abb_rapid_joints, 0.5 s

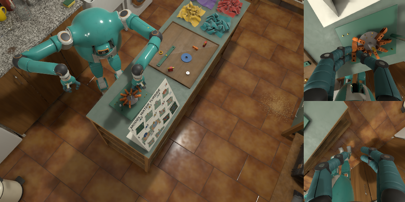R joints 89 95 -50 122 -71 97 -27, 387 -312 175, 1 0 -100, -18 -98 0, 30, tips 0 -24 146, 12 23 147, -12 23 147. L joints 114 46 -77 75 -78 94 -29, 561 100 152, -1 1 -100, 11 -99 -1, 7, tips 0 12 145, 12 -12 146, -12 -12 146. Torso joints 441. Base. Camera 1248 -169 1520, -37 20 -91, 44 90 2
T_ROB_R: MoveAbsJ [88.9,94.6,-50.2,121.8,-71.4,97.4,-27.1], vmax, fine, tool0;
T_ROB_R: g_MoveTo 29.8;
T_ROB_R: Set_thumb [0.0,-23.8,145.7];
T_ROB_R: Set_index [11.5,23.0,147.2];
T_ROB_R: Set_middle [-11.5,23.1,146.9];
T_ROB_L: MoveAbsJ [114.0,46.2,-77.5,75.5,-78.2,94.3,-29.5], vmax, fine, tool0;
T_ROB_L: g_MoveTo 6.7;
T_ROB_L: Set_thumb [0.0,11.8,144.8];
T_ROB_L: Set_index [11.5,-11.9,146.4];
T_ROB_L: Set_middle [-11.5,-12.0,146.3];
Set_torso [440.8];
Set_base [0.0,0.0,0.0];

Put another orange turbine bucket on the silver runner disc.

T_ROB_R: MoveAbsJ [88.9,94.6,-50.1,121.8,-71.3,97.3,-27.1], vmax, fine, tool0;
T_ROB_R: g_MoveTo 29.9;
T_ROB_R: Set_thumb [0.0,-23.9,145.7];
T_ROB_R: Set_index [11.5,23.2,147.1];
T_ROB_R: Set_middle [-11.5,22.9,146.9];
T_ROB_L: MoveAbsJ [112.2,29.6,-79.5,52.7,-81.7,90.4,-36.5], vmax, fine, tool0;
T_ROB_L: g_MoveTo 0.0;
T_ROB_L: Set_thumb [0.0,-2.8,138.5];
T_ROB_L: Set_index [11.5,-0.3,141.7];
T_ROB_L: Set_middle [-11.5,-0.4,141.6];
Set_base [-0.1,0.1,0.0];
